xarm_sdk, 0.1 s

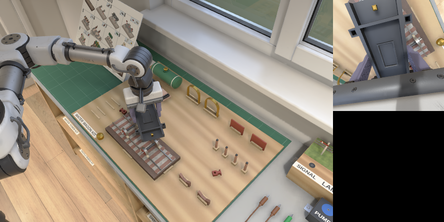R 628 -35 133, 0 0 -100, -81 59 0, 72. Base. Camera 236 -476 817, 49 44 -75, 62 -78 -5
arm.set_servo_cartesian([627.9, -35.4, 132.6, 180.0, 0.2, -126.2])
arm.set_gripper_position(554)
base.move(0.0, 0.0, 0.0)

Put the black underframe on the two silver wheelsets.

arm.set_servo_cartesian([608.5, -32.7, 129.0, 179.9, -0.3, -117.0])
arm.set_gripper_position(523)
